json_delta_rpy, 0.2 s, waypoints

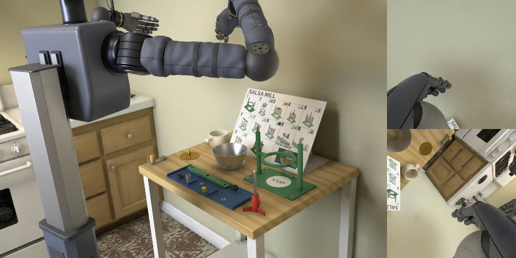R 551 -252 566, 95 22 -22, -31 76 -57, 96, tips 15 -12 123, 21 106 124, 4 106 125, -13 107 122, -28 104 102. L 516 115 610, 59 -79 -19, -77 -62 16, 96, tips 15 12 123, 21 -106 124, 4 -106 125, -13 -107 122, -28 -104 102. Base. Camera -670 -989 693, 74 59 -33, 60 -80 -8

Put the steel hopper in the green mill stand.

{"right": {"position": {"x": -5.1, "y": 2.2, "z": -19.3}, "rotation": {"roll": 17.8, "pitch": 16.9, "yaw": -5.5}}, "left": {"position": {"x": -0.9, "y": 0.1, "z": 0.7}, "thumb": {"thumb_x": 0.0, "thumb_y": -0.1, "thumb_z": 0.0}}, "base": {"forward": 0.7, "left": 0.0, "turn_left": 0.0}}
